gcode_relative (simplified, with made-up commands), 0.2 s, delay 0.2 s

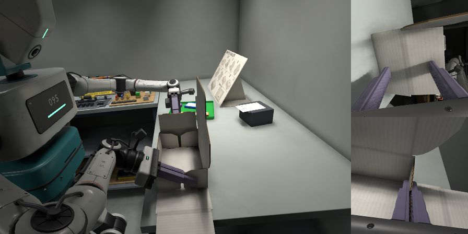R 528 -90 36, 88 -1 -48, 0 -100 2, 3. L 495 174 94, 0 -94 -34, 0 -34 94, 80. Base. Camera 509 -562 467, -2 91 -42, 100 -2 -10

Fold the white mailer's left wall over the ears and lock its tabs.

T1 G91 G1 X0.5 Y0.9 Z0.0 A0.2 B0.0 C-0.3 S0.2
T2 G91 G1 X6.2 Y-18.0 Z0.8 A2.1 B-1.3 C1.7 S80.1
